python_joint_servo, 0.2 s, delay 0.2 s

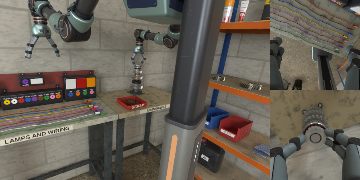R joints 21 38 74 36 -99 -62, 501 -508 251, 0 0 -100, 61 79 0, 36, tips 0 -27 145, 12 26 146, -12 26 146. L joints 42 -7 73 -5 -115 92, 607 186 340, 0 0 -100, 0 -100 0, 126, tips 0 75 145, 12 -74 147, -12 -74 147. Torso joints 918. Base. Camera -284 598 449, 56 -77 -30, -80 -60 6
right.servo_j([0.374, 0.668, 1.294, 0.627, -1.721, -1.087])
right.gripper.move(0.036)
right.move_thumb(0.000, -0.027, 0.145)
right.move_index(0.012, 0.026, 0.146)
right.move_middle(-0.012, 0.026, 0.146)
left.servo_j([0.731, -0.115, 1.273, -0.094, -2.004, 1.609])
left.gripper.move(0.126)
left.move_thumb(0.000, 0.075, 0.145)
left.move_index(0.012, -0.074, 0.147)
left.move_middle(-0.012, -0.074, 0.147)
torso.move(0.918)
base.move(0.000, 0.000, 0.000)

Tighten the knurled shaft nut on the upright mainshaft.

right.servo_j([0.378, 0.664, 1.286, 0.619, -1.719, -0.977])
right.gripper.move(0.021)
right.move_thumb(0.000, -0.003, 0.136)
right.move_index(0.012, 0.008, 0.140)
right.move_middle(-0.012, 0.006, 0.140)
left.servo_j([0.734, -0.117, 1.266, -0.097, -2.001, 1.610])
